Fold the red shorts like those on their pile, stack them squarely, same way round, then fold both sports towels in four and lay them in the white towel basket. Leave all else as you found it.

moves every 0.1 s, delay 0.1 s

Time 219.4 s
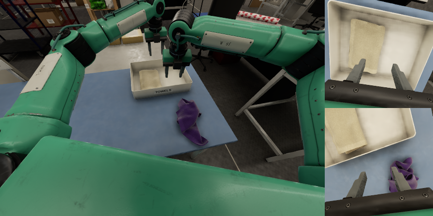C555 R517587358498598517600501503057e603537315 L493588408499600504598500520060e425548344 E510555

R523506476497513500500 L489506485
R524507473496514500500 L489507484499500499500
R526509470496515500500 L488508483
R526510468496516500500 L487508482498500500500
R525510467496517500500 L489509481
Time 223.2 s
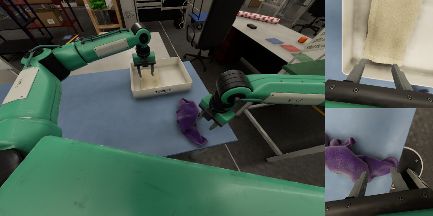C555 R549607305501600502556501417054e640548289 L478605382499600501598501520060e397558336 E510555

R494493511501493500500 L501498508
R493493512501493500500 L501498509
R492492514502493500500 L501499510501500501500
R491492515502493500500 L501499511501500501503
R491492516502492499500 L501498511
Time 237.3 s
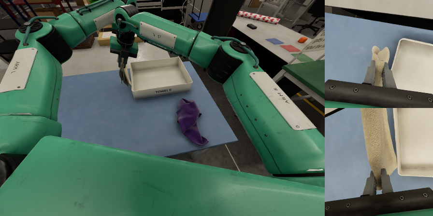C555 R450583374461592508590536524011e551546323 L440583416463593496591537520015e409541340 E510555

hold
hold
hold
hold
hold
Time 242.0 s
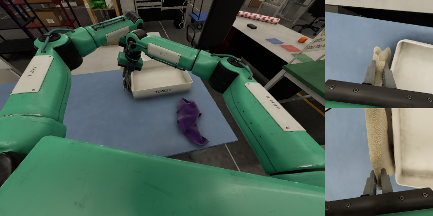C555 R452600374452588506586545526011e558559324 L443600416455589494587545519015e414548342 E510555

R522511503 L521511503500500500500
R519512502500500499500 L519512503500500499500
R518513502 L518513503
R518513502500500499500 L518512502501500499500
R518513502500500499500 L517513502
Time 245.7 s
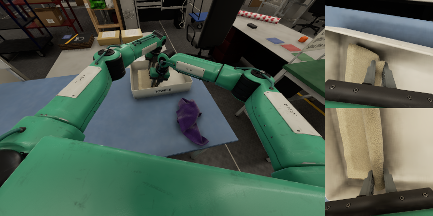C555 R489625381466594510592531524021e582569321 L480625424469595497593531520014e450563345 E510555

R506499500501501495500 L505499499501501496500e503498499
R505499500501501496512 L506499499501500496521
R506498500501501496500 L505498499501500496500
R506500500501501496512 L506499499501500495512
R507499500501500496500 L506498499501500495500
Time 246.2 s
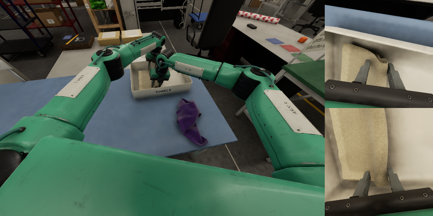C555 R492626382474596512595523523049e581567322 L482626425476597499595524520048e448563345 E510555

R507499500501500496509 L506498499501500495509
R508498500501501495500 L507498499501500496500
R508497501501501495500 L508497500501500496500
R510495501501501495500 L510495500502500495500
R511492501501501495500 L510492500502500495500
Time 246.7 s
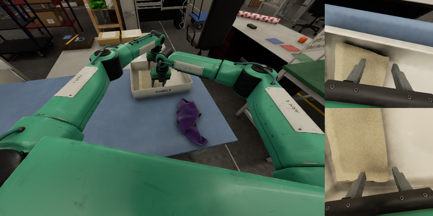C555 R495626383482597514596515522060e581564322 L486626426484599500597516521060e446563345 E510555

R509490501501501495500 L509489500501501495500
R507488500501501496500 L507487499501501495500
R504487498500501496500 L504486497501500496500
R502484496498500496500 L501484496501500497500
R500481496498500496500 L501481496501500497500
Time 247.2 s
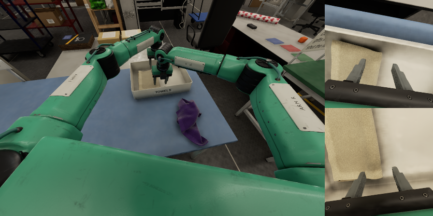C555 R499621383490598515598507521060e581559322 L490620426492600502598507520060e443562345 E510555

R500478496498500497500 L499478496501500497500
R498476495498500497500 L499475495501500497500
R497472494498500496500 L497472495500500497500
R495470493499501496500 L496470494500500497500e489485499
R495476494499501497500 L496475494e492488500
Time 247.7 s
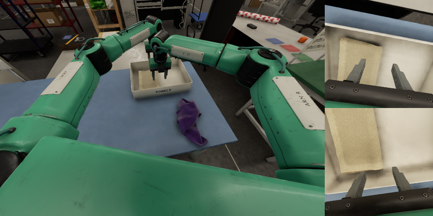C555 R498608381497599511598501520060e577551323 L489608424498600503598502520060e436557346 E510555

R498488496 L498486496500500499500e498495500
hold
R502500499
hold
hold
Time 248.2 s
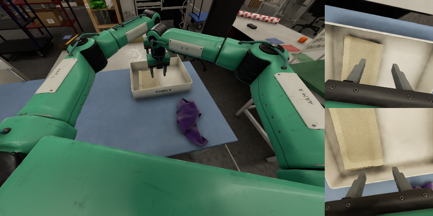C555 R497604380498599510598500520060e575548323 L488604423499600503598500520060e433554345 E510555

hold
L500498497
hold
hold
hold
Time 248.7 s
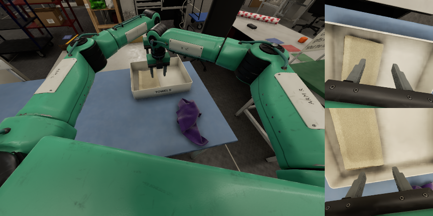C555 R497604380498599510598500520060e575548323 L488603423499600503598500520060e433554345 E510555

B498496503
B493486511
L501498498 B486472523
R503497496 B479459534
B476452539
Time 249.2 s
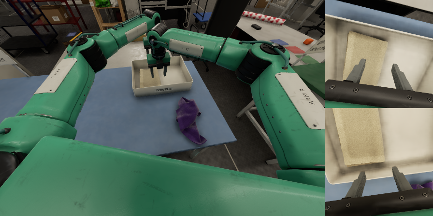C556 R498604379499600510598499520060e576547322 L489604423499600503598500520060e434554347 E510555

B476452539
B479457535
B485469525
B492484513
hold
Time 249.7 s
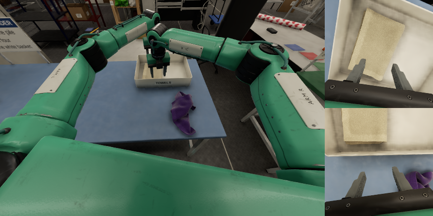C555 R497603381498599510598500520060e574548324 L488603424499600504598500520060e432554347 E510555

hold
hold
hold
hold
hold
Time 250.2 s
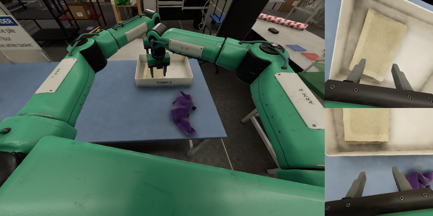C555 R497604380498599510598499520060e575548323 L488603423499600503598500520060e433554345 E510555

hold
hold
hold
hold
R511498490500504500497 L502495491500508500500
R520497483499509500500 L504493484500516500497
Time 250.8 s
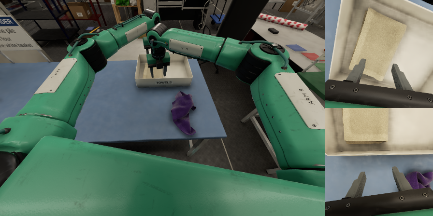C555 R497604380498599510598500520060e575548323 L488603423499600503598500520060e433554345 E510555

R525496479499511500500 L505491481500520500500
R524497478499511500500 L505491481499520500500
R524498479499511500500 L504492482499520500500
R523498480499511500500 L504493482499520501500
R521498480499511500495 L504494481499520501500
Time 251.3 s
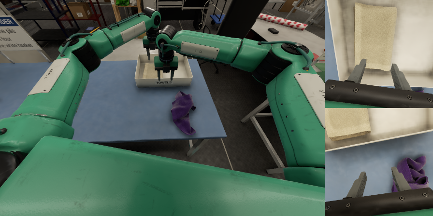C555 R508603370500600509600500502057e589546320 L490600415500600503599500487057e426553345 E510555

R520498480499511500494 L505494481499519500497e496497500
R519499480499511500500 L504495482499519500500
R518499480499511500500 L504495482499519500500
R516499479498510500500 L505497482499520500500
R514499479499510500496 L504498482499520500500
